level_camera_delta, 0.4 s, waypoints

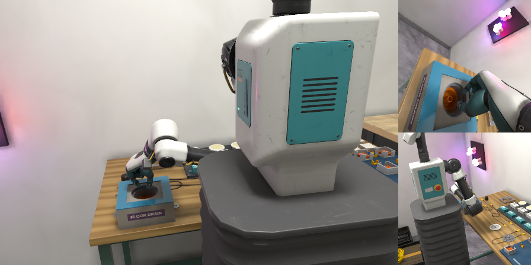R -197 470 829, 7 97 25, -96 0 27, 10, tips 15 29 125, 15 64 125, 7 44 69, -9 41 63, -21 40 57. Base. Camera 1384, -1 34 94, 100 4 0

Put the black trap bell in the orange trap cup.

R445465592490541510513t500491500i500509500m500500504r500500503l500500503 B500500500
